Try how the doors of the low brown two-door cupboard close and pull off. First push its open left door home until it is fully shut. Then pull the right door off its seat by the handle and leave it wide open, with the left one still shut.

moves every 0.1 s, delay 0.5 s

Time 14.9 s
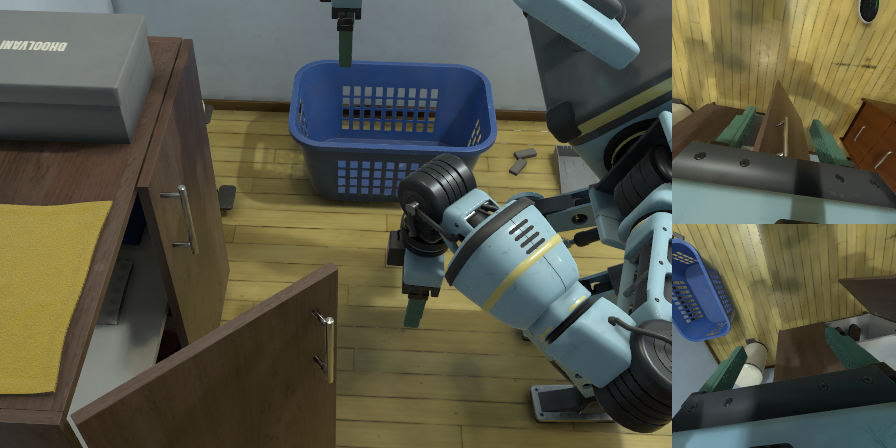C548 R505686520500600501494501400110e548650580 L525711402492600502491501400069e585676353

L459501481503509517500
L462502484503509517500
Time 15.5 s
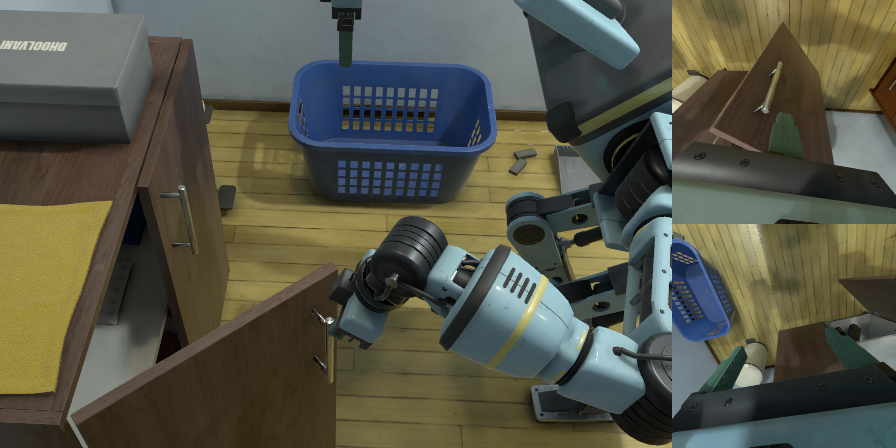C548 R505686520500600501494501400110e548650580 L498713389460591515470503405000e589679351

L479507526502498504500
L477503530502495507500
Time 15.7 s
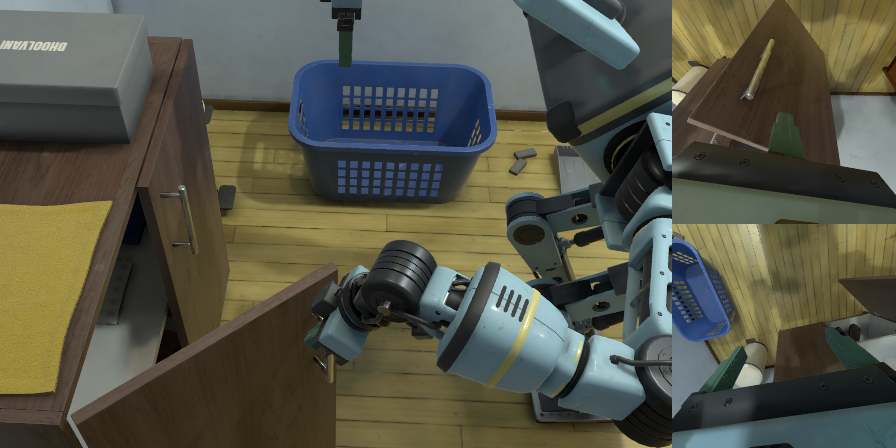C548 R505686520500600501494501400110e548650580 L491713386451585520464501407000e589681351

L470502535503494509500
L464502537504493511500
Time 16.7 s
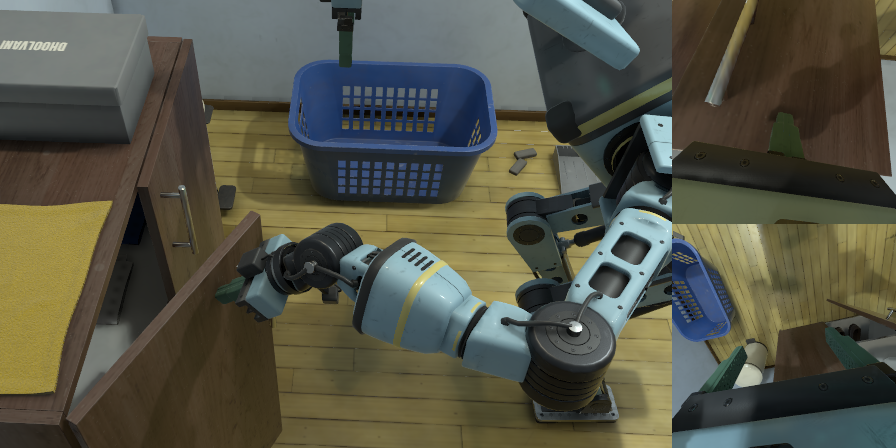C548 R505686520500600501494501400110e548650580 L456721412426565518477500403000e565682363

L476500503501496507500
L479500502500496505500e488505516
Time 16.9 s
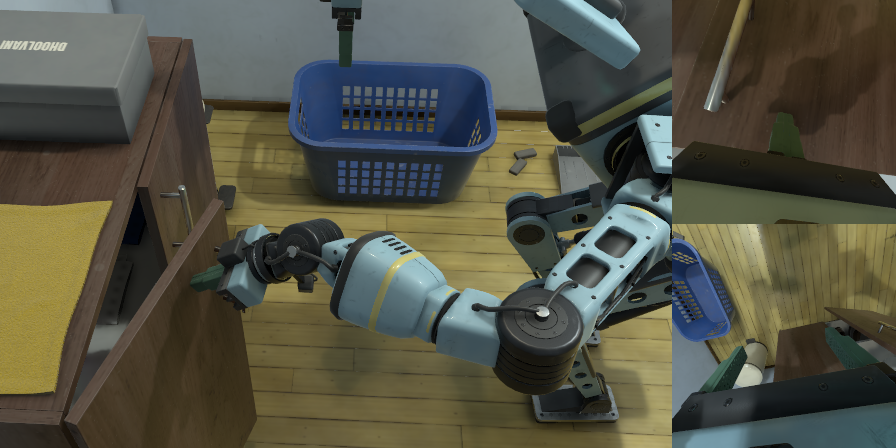C548 R505686520500600501494501400110e548650580 L444721418418555513484500401000e555685371

L482500501500497504500e490503514
L484499501500498504500e491503513
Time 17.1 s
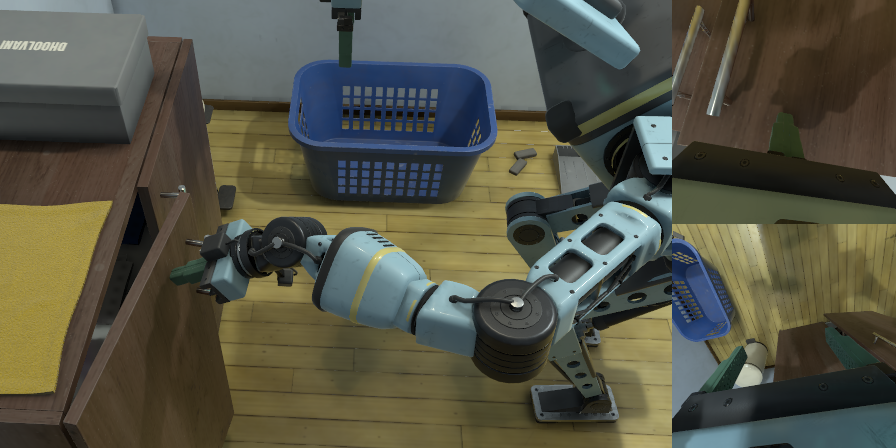C548 R505686520500600501494501400110e548650580 L439721420415551511487500401000e552686374

L489500500
L493500500500499501500
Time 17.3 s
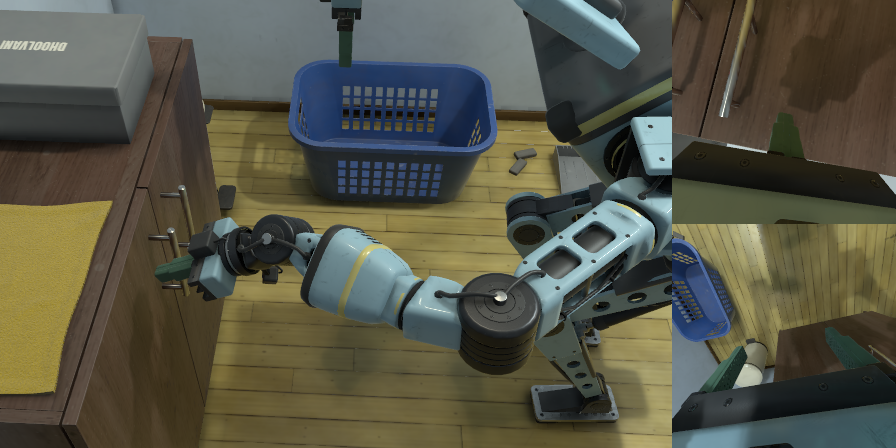C548 R505686520500600501494501400110e548650580 L432721421411545508491500400000e548690380

hold
hold
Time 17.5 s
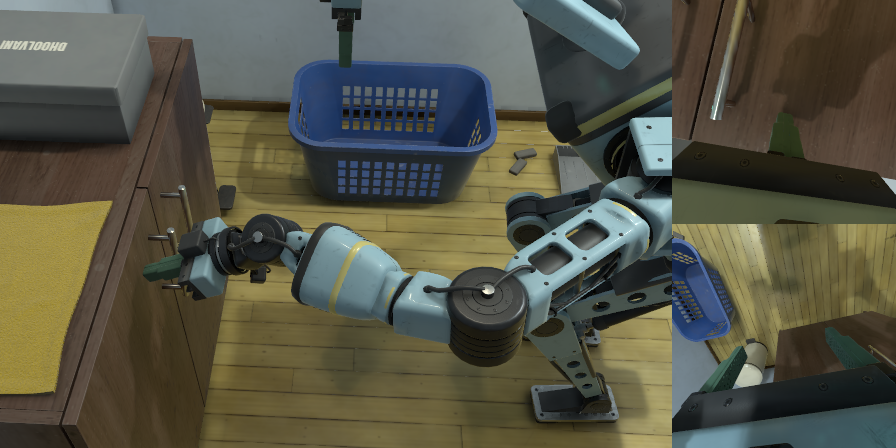C548 R505686520500600501494501400110e548650580 L429721421410543506493500400000e546690382

L495500501500500501540
L506502504500500503540
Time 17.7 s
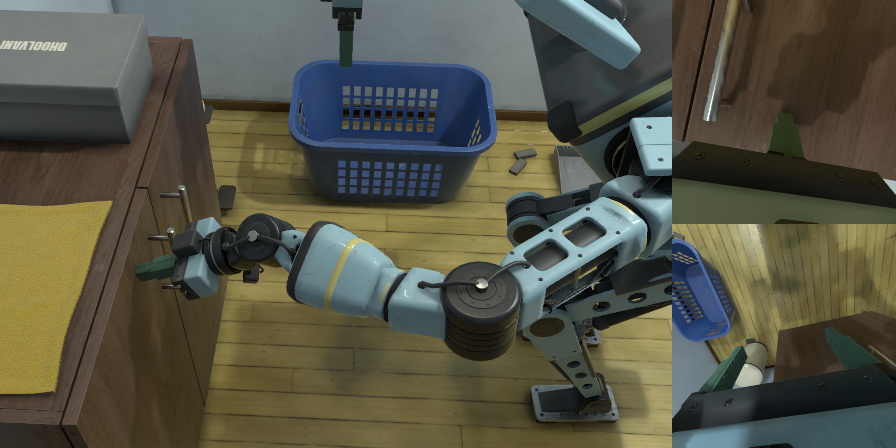C548 R505685520500600501494501400110e548650580 L427721421409541505494500400000e545691384

L521506507500500504540
L538510513500500506527
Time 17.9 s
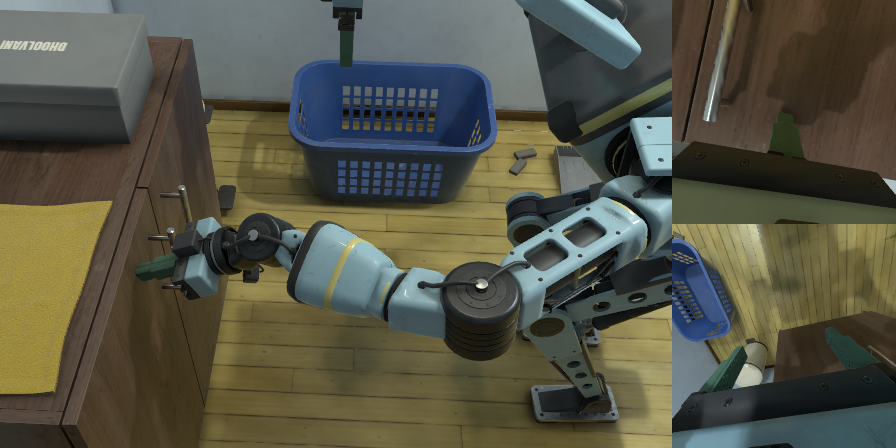C548 R505685520500600501494501400110e548650580 L427721421409541505495500400000e545691384

L544510519501500509500
L536516529501500510500e512526493
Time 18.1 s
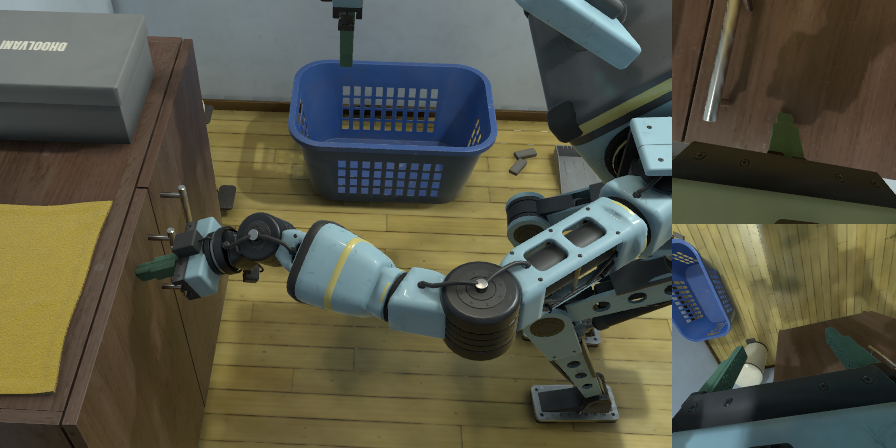C548 R505685520500600501494501400110e548650580 L427721422409541505495500400004e545691384

L524521538501500511500e501529508
L512524546501500512500e492533523
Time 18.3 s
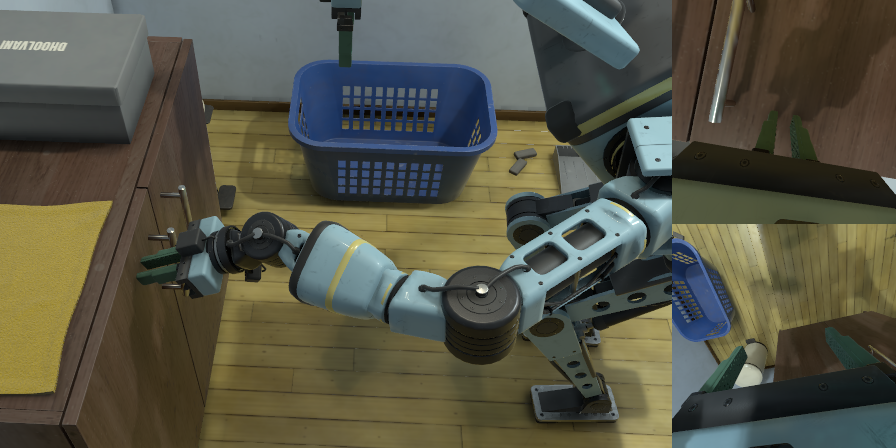C548 R505686520500600501494501400110e548650580 L429722423408539505495500400026e545692383

L503526547500500511500e489535533
L499526547500500511500e488534539
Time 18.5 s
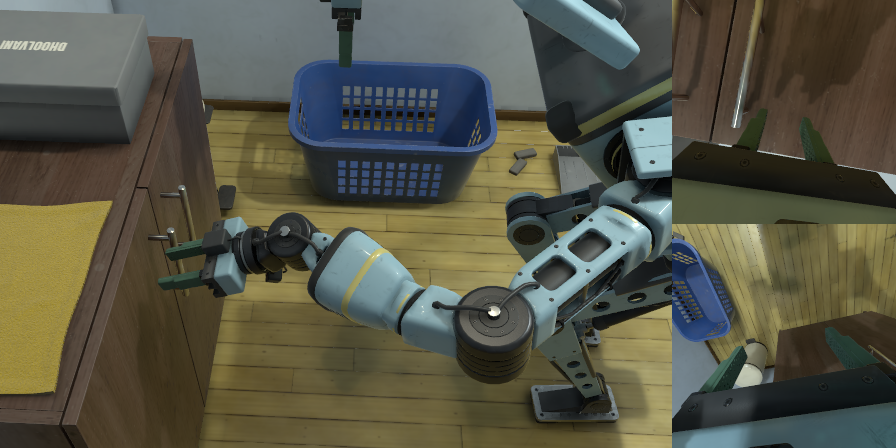C548 R505685520500600501494501400110e548650580 L438724426406534505495500400046e549696379

L499526546501500511500e490532541
L500522540501500509500e493527537
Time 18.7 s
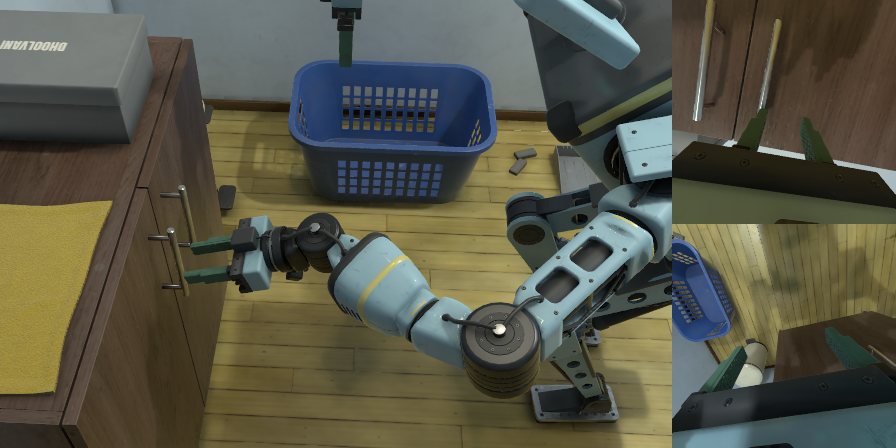C548 R505685520500600501494501400110e548650580 L445728433404527505495500400046e552701377

L500516530500500507500e496519530
L500509516500500504500e498510517
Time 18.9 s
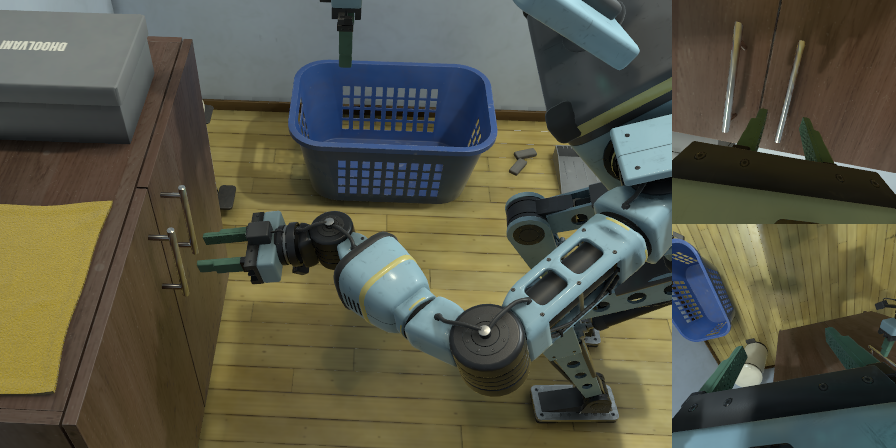C548 R505685520500600501494501400110e548650580 L446734445402517505495500400046e549712385

hold
L500500500
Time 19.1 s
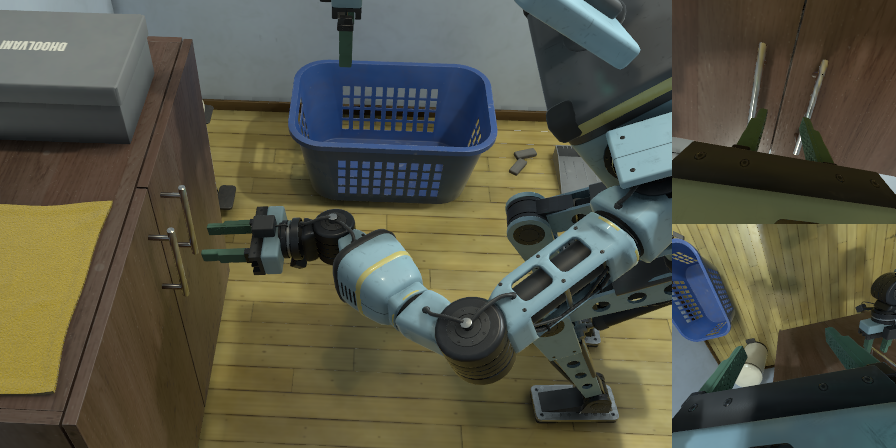C548 R505686520500600501494501400110e548650580 L446739453401511505495500400046e548716389

hold
L498499500
